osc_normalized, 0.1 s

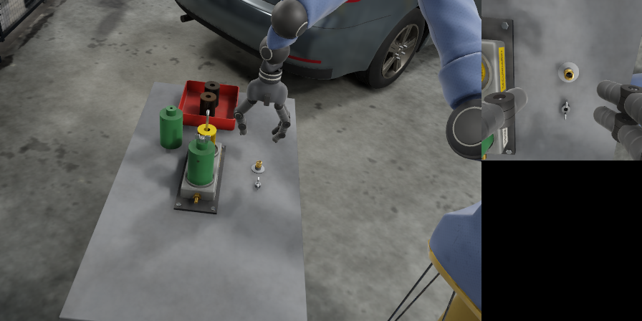R 385 -667 149, 0 -1 -100, -90 43 -1, 72, tips 0 -48 176, 15 46 178, -15 47 178. Base. Camera 926 240 928, -36 -67 -65, -91 39 10

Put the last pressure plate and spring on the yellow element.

[-0.022, 0.009, -0.154, 0.000, 0.000, 0.000, 0.05, 0.000, 0.000, 0.000, 0.000, 0.000, 0.000, 0.000, 0.000, 0.000, 0.000, 0.000, 0.000]
